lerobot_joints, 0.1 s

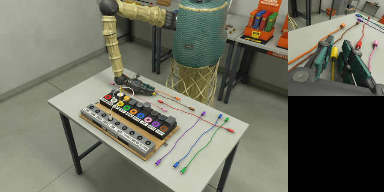R joints 119 27 -1 118 52 -62 6, 511 -163 29, -19 93 -30, 98 20 0, 22. Torso joints 693. Base. Camera 1792 375 1034, -72 -34 -60, -41 91 -1
{"j1.pos": 118.7, "j2.pos": 26.7, "j3.pos": -1.1, "j4.pos": 117.7, "j5.pos": 52.2, "j6.pos": -62.2, "j7.pos": 5.8, "grip.pos": 19, "t1.pos": 692.6, "forward.pos": 0.0, "left.pos": 0.0, "turn_left.pos": 0.0}

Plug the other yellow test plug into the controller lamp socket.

{"j1.pos": 119.0, "j2.pos": 26.7, "j3.pos": -1.0, "j4.pos": 118.0, "j5.pos": 52.4, "j6.pos": -61.7, "j7.pos": 5.5, "grip.pos": 0, "t1.pos": 692.6, "forward.pos": 0.1, "left.pos": 0.0, "turn_left.pos": 0.0}
